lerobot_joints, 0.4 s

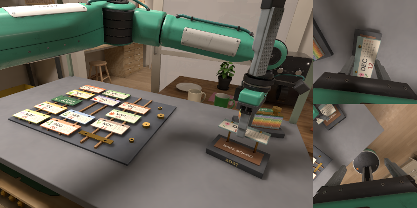R joints 118 27 -90 102 -63 97 -103, 498 -60 334, 0 0 -100, 0 -100 0, 110. L joints 98 20 -105 67 102 -82 -25, 727 125 104, -1 0 -100, -94 -35 1, 57. Torso joints 619. Base. Camera 269 -131 387, 48 76 -43, 86 -51 4
{"right_j1.pos": 118.1, "right_j2.pos": 26.9, "right_j3.pos": -90.0, "right_j4.pos": 102.4, "right_j5.pos": -62.8, "right_j6.pos": 96.9, "right_j7.pos": -102.9, "right_grip.pos": 100, "left_j1.pos": 97.6, "left_j2.pos": 20.3, "left_j3.pos": -104.8, "left_j4.pos": 67.0, "left_j5.pos": 101.5, "left_j6.pos": -81.8, "left_j7.pos": -24.5, "left_grip.pos": 52, "t1.pos": 619.2, "forward.pos": 0.0, "left.pos": 0.0, "turn_left.pos": 0.0}

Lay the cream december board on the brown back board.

{"right_j1.pos": 118.1, "right_j2.pos": 26.9, "right_j3.pos": -90.0, "right_j4.pos": 102.4, "right_j5.pos": -62.8, "right_j6.pos": 96.9, "right_j7.pos": -102.9, "right_grip.pos": 100, "left_j1.pos": 97.2, "left_j2.pos": 20.3, "left_j3.pos": -104.8, "left_j4.pos": 67.1, "left_j5.pos": 101.2, "left_j6.pos": -81.4, "left_j7.pos": -24.4, "left_grip.pos": 42, "t1.pos": 619.2, "forward.pos": 0.1, "left.pos": -0.1, "turn_left.pos": 0.0}
